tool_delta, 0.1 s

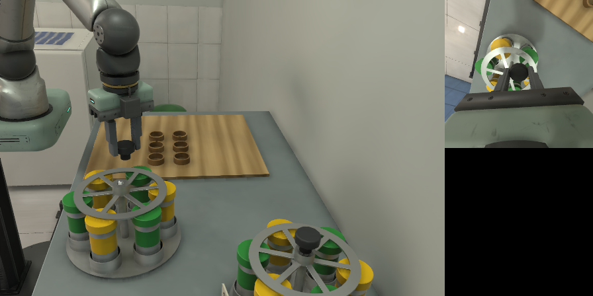R -175 377 705, 0 100 0, 78 0 63, 38. Base. Camera 1414, 2 47 88, 100 -5 0

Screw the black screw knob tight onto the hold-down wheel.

R467473496499499494490
